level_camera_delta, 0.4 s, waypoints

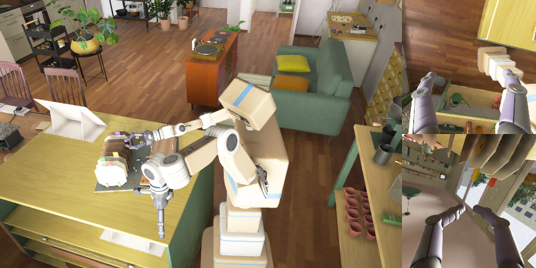R -422 989 1154, -94 5 -33, 33 33 -88, 14, tips 0 -16 146, 0 15 147. L -133 799 550, 0 100 0, 4 0 100, 126, tips 0 75 146, 0 -74 147. Base. Camera 1241, -1 63 78, 100 1 0

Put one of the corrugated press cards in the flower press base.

R519608593478537465501i500500500 L500500500500500500500 B500500500
